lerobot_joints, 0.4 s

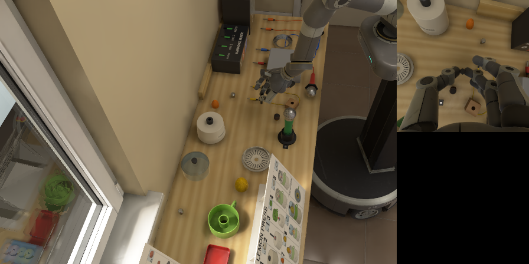R joints -22 50 -16 131 20 -32 114, 553 -18 153, 50 -19 -85, -25 -97 7, 7, tips 0 -18 176, 30 29 178, 0 12 179, -30 29 178. Torso joints 928. Base. Camera 795 1153 1595, 4 -57 -82, -99 9 -11
{"j1.pos": -21.7, "j2.pos": 50.3, "j3.pos": -16.1, "j4.pos": 131.2, "j5.pos": 20.1, "j6.pos": -32.4, "j7.pos": 113.9, "grip.pos": 4, "thumb_x.pos": 0.0, "thumb_y.pos": -18.3, "thumb_z.pos": 176.1, "index_x.pos": 30.3, "index_y.pos": 29.2, "index_z.pos": 178.3, "middle_x.pos": 0.0, "middle_y.pos": 11.8, "middle_z.pos": 178.6, "ring_x.pos": -30.3, "ring_y.pos": 29.4, "ring_z.pos": 177.8, "t1.pos": 928.1, "forward.pos": 0.0, "left.pos": 0.0, "turn_left.pos": 0.0}

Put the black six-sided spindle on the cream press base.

{"j1.pos": -10.8, "j2.pos": 48.1, "j3.pos": -10.6, "j4.pos": 121.1, "j5.pos": -1.1, "j6.pos": -24.1, "j7.pos": 106.1, "grip.pos": 0, "thumb_x.pos": 0.0, "thumb_y.pos": -9.9, "thumb_z.pos": 173.3, "index_x.pos": 30.3, "index_y.pos": 29.0, "index_z.pos": 177.8, "middle_x.pos": 0.0, "middle_y.pos": -1.8, "middle_z.pos": 172.8, "ring_x.pos": -30.3, "ring_y.pos": 29.9, "ring_z.pos": 177.6, "t1.pos": 928.1, "forward.pos": 0.0, "left.pos": 0.0, "turn_left.pos": 0.0}
